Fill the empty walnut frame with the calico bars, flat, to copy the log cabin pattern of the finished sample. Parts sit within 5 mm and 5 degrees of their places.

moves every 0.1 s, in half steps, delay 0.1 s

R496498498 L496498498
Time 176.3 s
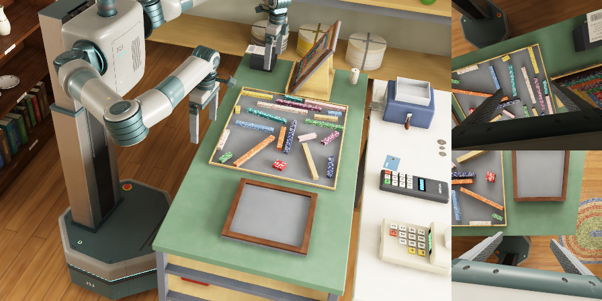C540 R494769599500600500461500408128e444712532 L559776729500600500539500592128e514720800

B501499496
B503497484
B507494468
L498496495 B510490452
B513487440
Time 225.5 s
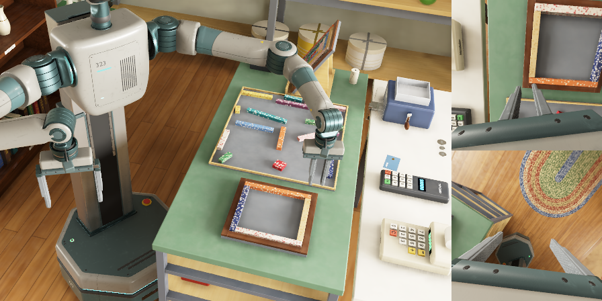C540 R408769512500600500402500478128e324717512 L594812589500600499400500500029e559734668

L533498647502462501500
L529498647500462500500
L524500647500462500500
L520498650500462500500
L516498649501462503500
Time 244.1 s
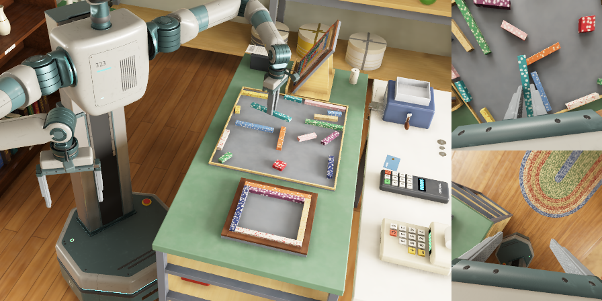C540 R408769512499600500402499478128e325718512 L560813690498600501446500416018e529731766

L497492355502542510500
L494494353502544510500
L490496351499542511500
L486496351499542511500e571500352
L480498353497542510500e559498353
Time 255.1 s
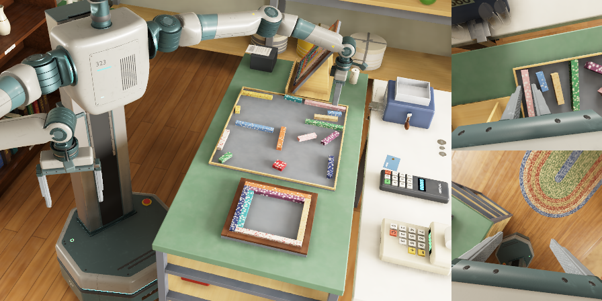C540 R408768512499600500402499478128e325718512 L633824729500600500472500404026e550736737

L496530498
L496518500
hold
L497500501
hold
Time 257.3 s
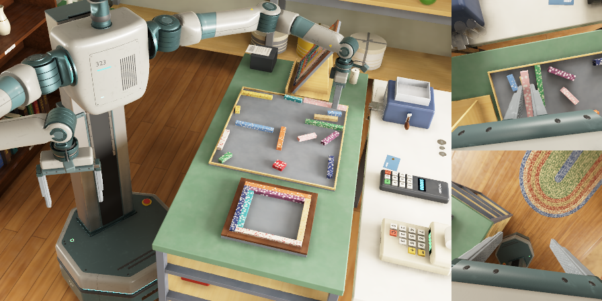C540 R408768512499600500402499478128e325718512 L626812703499600498473497404018e549732739

L453492359
L453496359492500503500
L452496361494500504500e520498452
L452498361492500503500
L449496362494500504500
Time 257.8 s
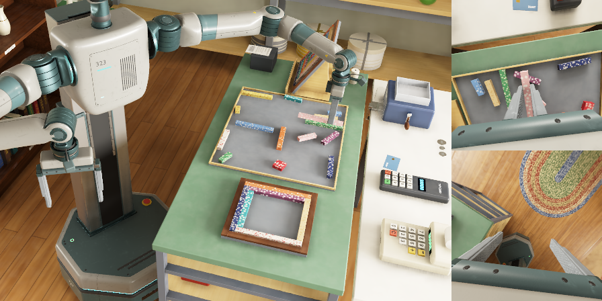C540 R408768512499600500402499478128e325718512 L617812674497600493474492404018e552733733

L448496364494500504500
L447496361494500504500
L446496363492498503500
L445498365492498503500
L445498365492498503500
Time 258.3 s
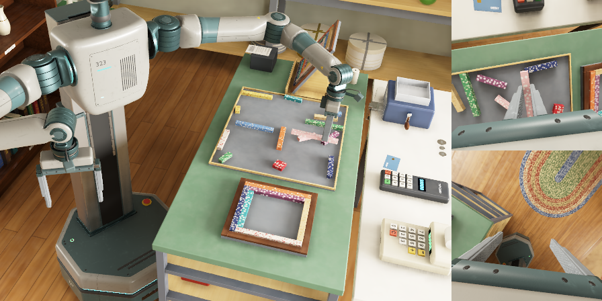C540 R408769512499600500402499478128e325718512 L608811646495599489474488404018e557734721

L445498365494500504500
L444496364494500504500
L441496365494500504500e513506408
L440496366492500503500e511502407
L440496366492500503500
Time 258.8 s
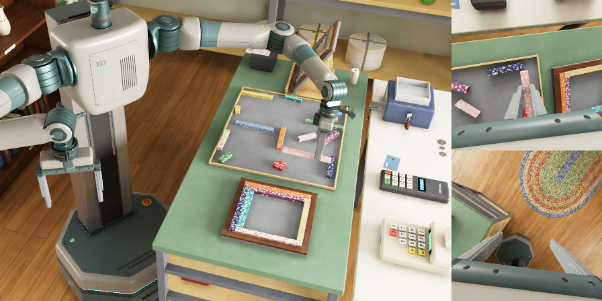C540 R408768512499600500402499478128e325717512 L597811618493599484475483405018e560736705

L439496368492500503500
L439496368492498503500
L437498367492498503500
L436498369494498504500
L436498369494500504500
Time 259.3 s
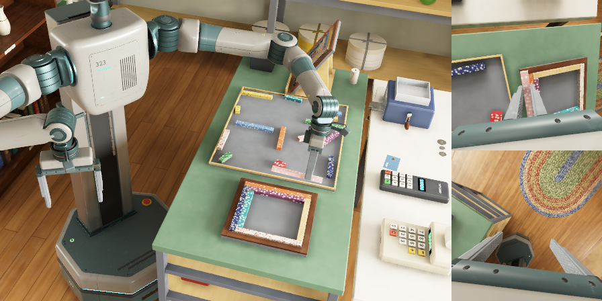C540 R408769512499600500402499478128e325717512 L585811591491597479476478405018e561737686

L434498370494500504500
L434500370492500503500
L433504372492498503500
L434510374492498503500
L435520377492498503500
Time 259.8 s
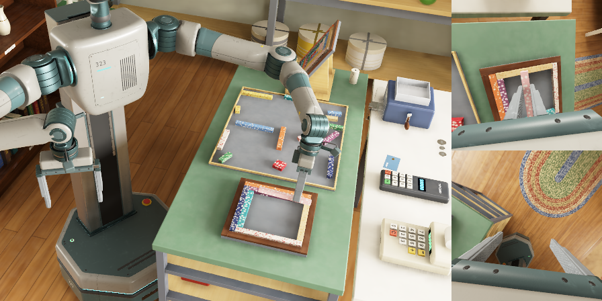C540 R408769512499600500402499478128e325717512 L573812564489596475477473406018e558739665

L438530388
L446540403495500502500
L459546430
L475546456
L488532480
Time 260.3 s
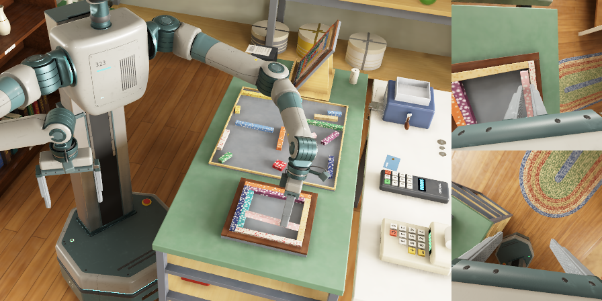C540 R408769511499600500402500478128e325717512 L562819543487595472478470407018e551744646

hold
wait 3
L499498502
hold
L500498504
hold
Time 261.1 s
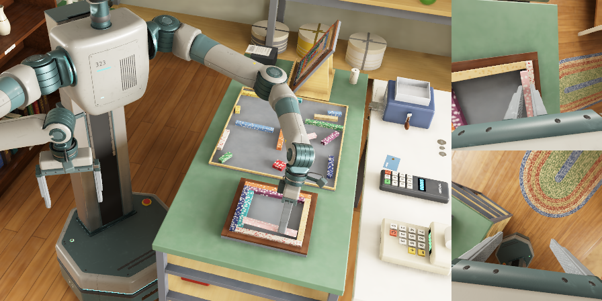C540 R408769512500600500402500478128e324717512 L561823541487595472478470407018e549747643

L502500505
hold
hold
hold
hold
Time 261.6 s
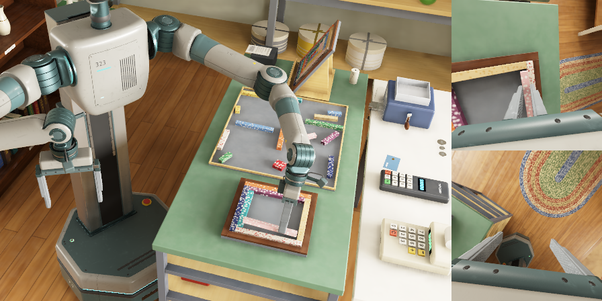C540 R408769512500600500402500478128e324717512 L561823541487595472478470407018e549747643

L498506504
L500512504499498502500
L503514504
L508508502498498499500
L506504501
L504504502498500495500
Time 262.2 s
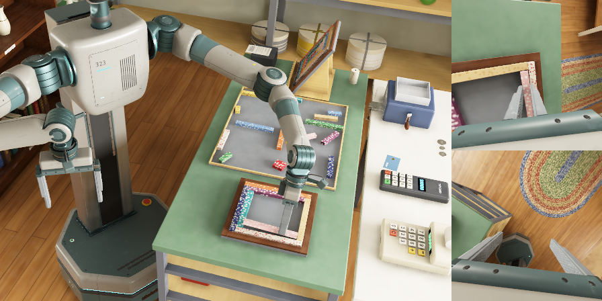C540 R408769512500600500402500478128e324717512 L562825541487595471479469407018e549748643

L501506503498500495500
L500510504497500492500
L498512504
L498510504498500495500
hold
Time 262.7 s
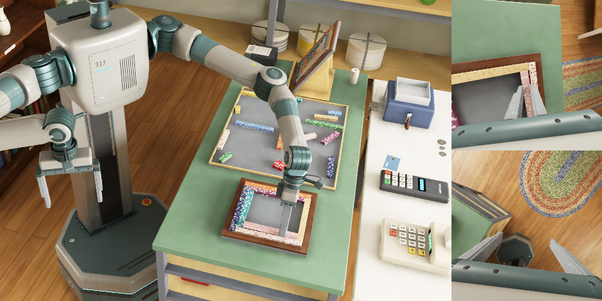C540 R408769512500600500402500478128e324717512 L562827541491595470478469408018e550749644

hold
hold
L499498502500500500511
hold
hold
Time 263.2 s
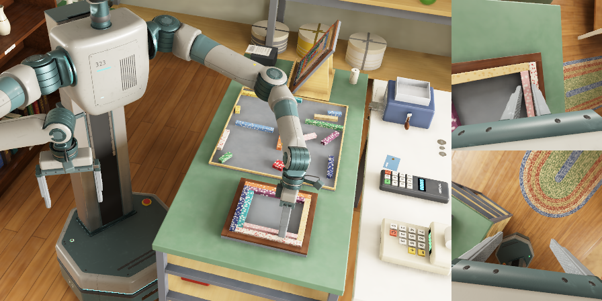C540 R408769512500600500402500478128e324717512 L562828541492595470477469408029e550749644

hold
L499498502
L498494495
L495492488
L496492487
hold
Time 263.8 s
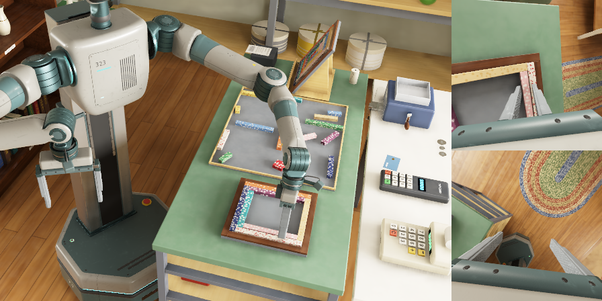C540 R408769512500600500402500478128e324717512 L562827540492595470477469408029e549749643

L500496504
L502492514e504492505
L506472523
L511448535
L520430557501500498500
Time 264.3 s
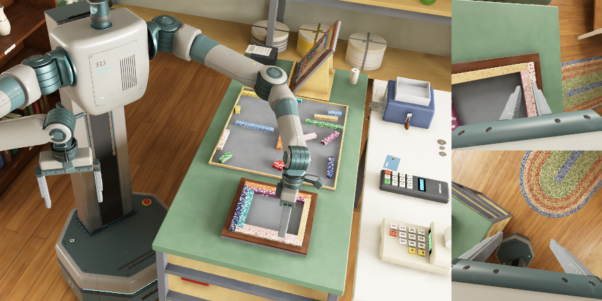C540 R408769512500600500402500478128e324718512 L562825541492595470477469408029e550747644

L528428586503500499500
L537438613505500498500
L538452632507500499500
L538468641510502498500
L534480645510502498500
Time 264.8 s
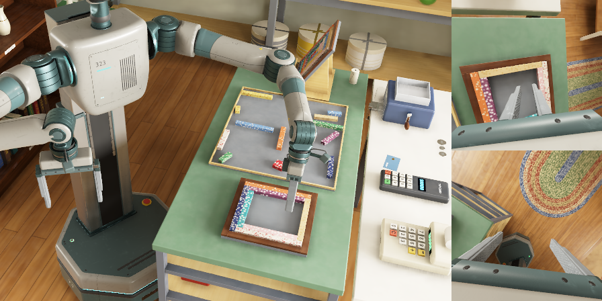C540 R408769512500600500402500478128e324718512 L568813560494596472477472407029e557740660

L528490649510502498500
L522496650510502498500
L517498652510502498500
L511500651510502498500
L503500652510500498500e498484618
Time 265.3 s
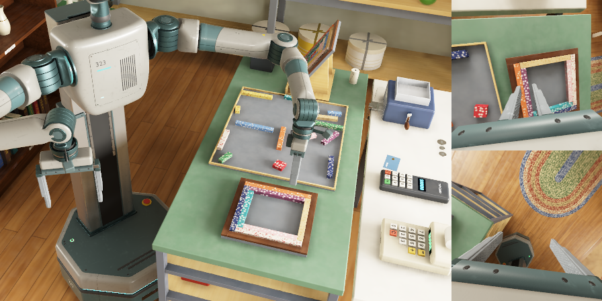C540 R408769512500600500402500478128e324718512 L573811590495598479475478406029e561737686

L497500651510500498500
L491498650509500500500
L486498650509502500500
L478498648510502498500
L472500647510502498500
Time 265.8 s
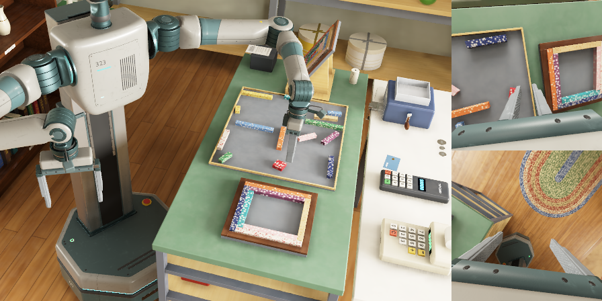C540 R408769512500600500402500478128e325717512 L572811620497599484475484405029e559734712

L464498646510502498500
L460498646510500498500
L453498645510500498500
L448500642510500498500
L441502638510502498500
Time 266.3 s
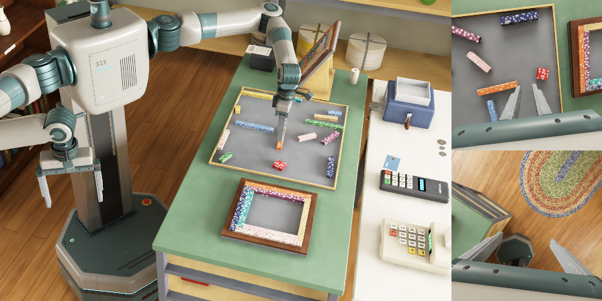C540 R408768512499600500402500478128e325717512 L565811650499600491474491404029e551732736

L437506636510502498500
L432514634510502498500
L429522627509500500500e431486593
L431534613509500500500e436490577
Re501504498 L440544595509500500500e444494561
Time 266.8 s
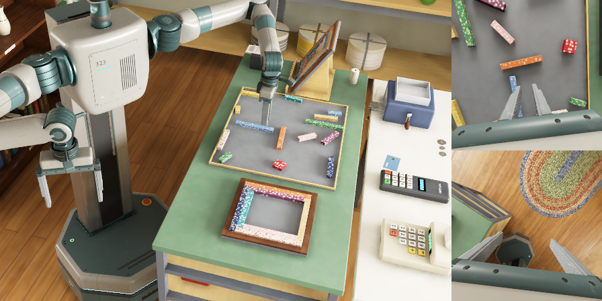C540 R408769512499600500402500478128e325718512 L551814676500600497473497404029e536729758

L456550569
L470548545
L484536523
hold
hold
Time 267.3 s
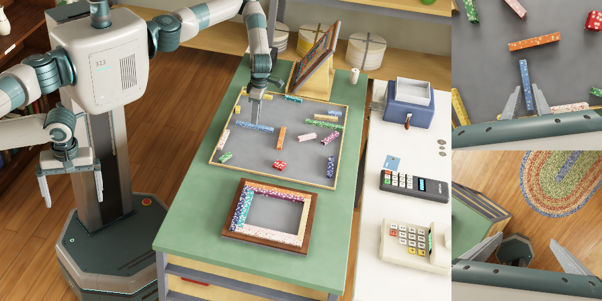C540 R408769512499600500402500478128e325718512 L544823688500600500473500404029e528728767

hold
L497498501
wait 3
L498498499
hold
hold
L497514501
L497530501
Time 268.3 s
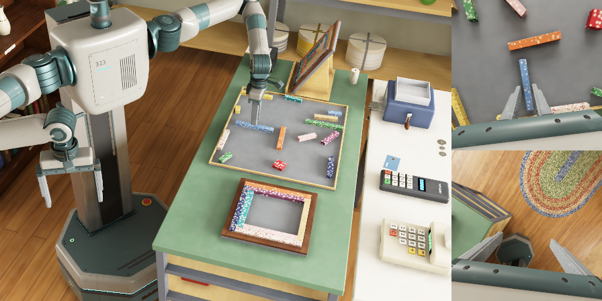C540 R408768512499600500402500478128e325718512 L544824688500600500473500404029e529728767

L499538502
L500532500
L500520500
hold
L497502501
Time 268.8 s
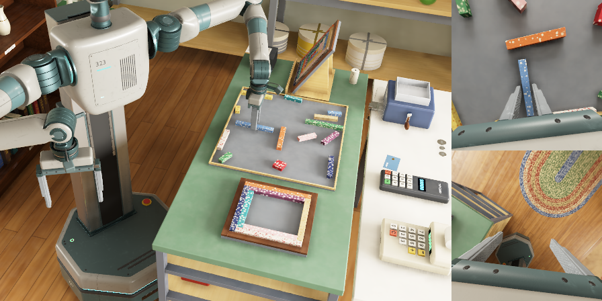C540 R408769512499600500402500478128e325718512 L544830688500600500473500404029e530728765

hold
L497498501498500499471
hold
hold
hold
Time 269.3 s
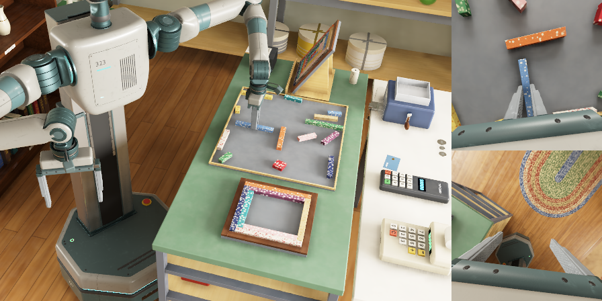C540 R408769512499600500402500478128e325718512 L544830688500600500473500404018e530728765

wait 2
L500482500
L501464498
L508442493
L522432484500502500500
L548428464501510498500
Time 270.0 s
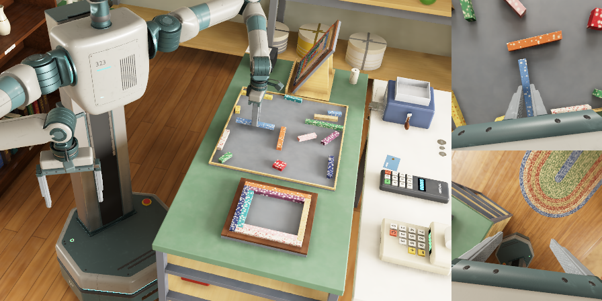C540 R408768512499600500402499478128e325718512 L545824687500600499473499404018e529728766

L572432442502520496500
L592444421501532494500
L601456408500540491500
L604470398501546489500
L600482392501548489500
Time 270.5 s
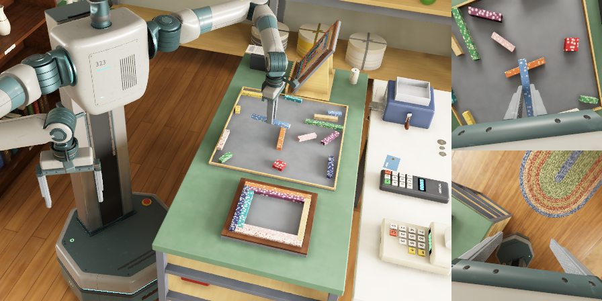C540 R408769512499600500402499478128e325718512 L561813674503600500456501410018e537729757

L595490384502548487500e572512384
L588496379502548487500e567510377
L580496373502548487500e561504376
L572498368504548488500
L561496363505548487500
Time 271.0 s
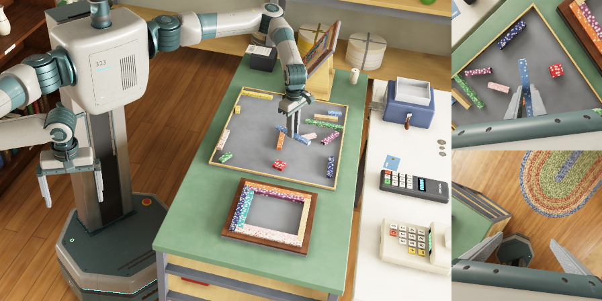C540 R408769512499600500402499478128e325718512 L580812650509600499429506430018e551732735

L549498359505548487500
L538496355505548487500
L525498353506548488500
L514496353506548488500
L502498351506548488500
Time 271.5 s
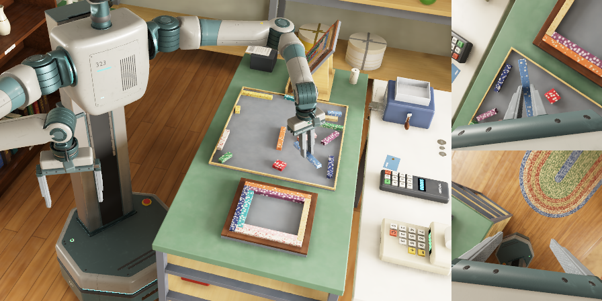C540 R408769512499600500402499478128e325718512 L589811621517599499410515458018e560733708

L490496351506548488500e503498358
L481498351508548488500
L471498353510548489500
L463502356511548488500
L454508360511546488500
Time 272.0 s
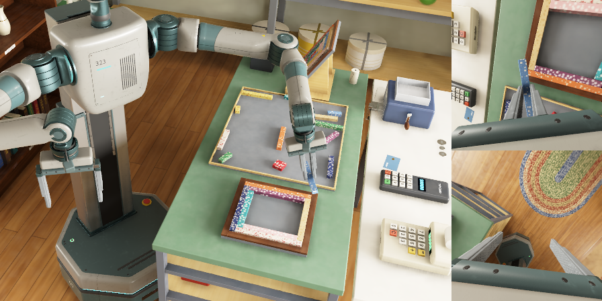C540 R408769512499600500402499478128e325717512 L587812591524597499403523491018e561733679

L449518366511546488500
L449530380510542489500
L451540397509536491500
L462544425505524494500
L473544451
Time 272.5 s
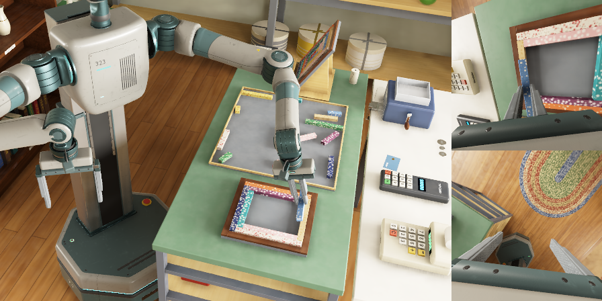C540 R408769512499600500402500478128e324717512 L578817565530595499407530522018e555736652

L485532477
hold
L499504502
hold
hold
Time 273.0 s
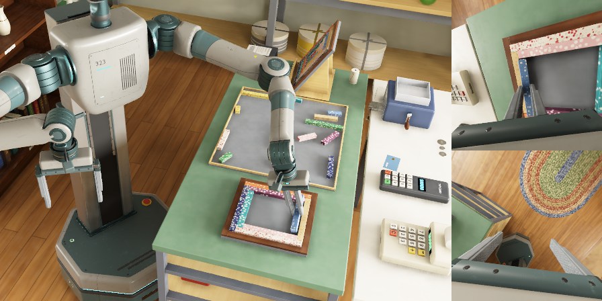C540 R408769512500600500402500478128e324717512 L576822560531595498408531525018e552739645

hold
hold
L501498503
L502498505
hold
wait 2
